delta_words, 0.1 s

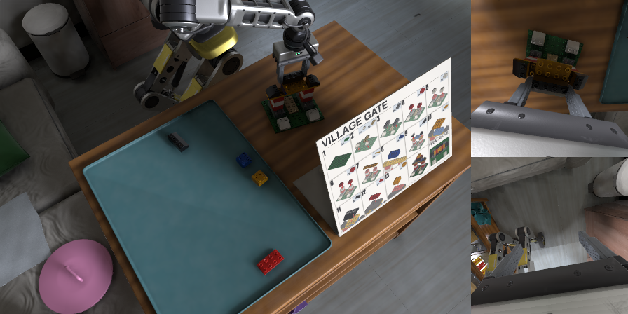R -697 848 1261, 0 100 0, -56 0 83, 110. L 129 825 753, 1 100 -1, -95 0 -31, 63. Base. Camera 1735, -4 86 51, 100 4 0

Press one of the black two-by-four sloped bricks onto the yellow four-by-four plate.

L away 1 open 15 B500500500
